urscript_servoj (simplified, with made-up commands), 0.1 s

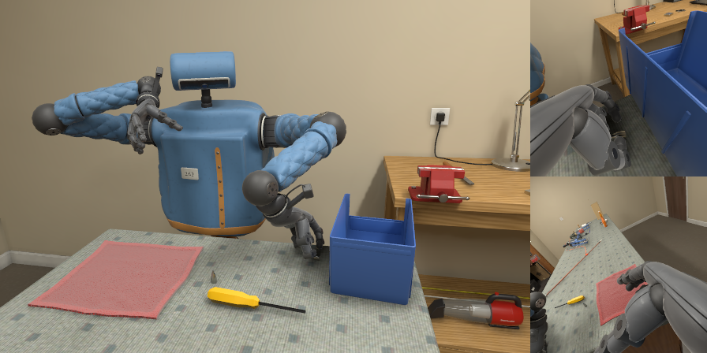R joints 111 29 -60 142 -113 101 -21, 385 -12 256, 32 77 -54, 88 -46 -14, 96, tips 17 -13 122, 29 106 123, 6 107 125, -18 107 121. L joints 113 37 -120 72 -78 112 33, 527 418 15, 16 42 -89, 99 -8 13, 12, tips 17 -27 108, 26 -66 109, 6 -44 75, -13 -40 67. Torso joints 328. Camera 1292 489 452, -92 -22 -31, -22 97 -3
right: servoj([1.9313, 0.5008, -1.0496, 2.4707, -1.9733, 1.7694, -0.3678])
right: rq_move(0)
right: set_thumb([0.017, -0.013, 0.122])
right: set_index([0.029, 0.106, 0.123])
right: set_middle([0.006, 0.107, 0.125])
right: set_ring([-0.018, 0.107, 0.121])
left: servoj([1.9654, 0.6529, -2.0970, 1.2537, -1.3670, 1.9583, 0.5836])
left: rq_move(224)
left: set_thumb([0.017, -0.027, 0.108])
left: set_index([0.026, -0.066, 0.109])
left: set_middle([0.006, -0.044, 0.075])
left: set_ring([-0.013, -0.040, 0.067])
set_torso([0.328])

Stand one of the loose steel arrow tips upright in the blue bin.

right: servoj([1.9272, 0.5019, -1.0535, 2.4736, -1.9783, 1.7676, -0.3665])
left: servoj([1.9547, 0.6485, -2.1203, 1.2525, -1.3628, 1.9270, 0.5832])
left: rq_move(235)
left: set_thumb([0.018, -0.029, 0.107])
left: set_index([0.026, -0.064, 0.109])
left: set_middle([0.006, -0.044, 0.074])
left: set_ring([-0.013, -0.040, 0.065])
set_torso([0.329])
